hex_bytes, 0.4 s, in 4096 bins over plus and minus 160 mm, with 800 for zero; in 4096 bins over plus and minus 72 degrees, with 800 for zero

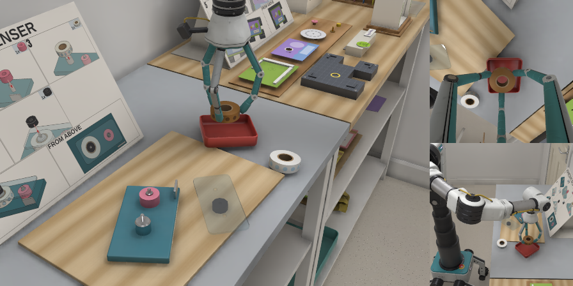R 31 517 889, 0 100 -1, 37 1 93, 55, tips 0 -32 199, 31 17 199, -29 17 199. Camera 592, 1 56 83, 100 -2 0

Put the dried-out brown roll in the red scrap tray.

7F68178867F3802802C5B800800800800800800800800800
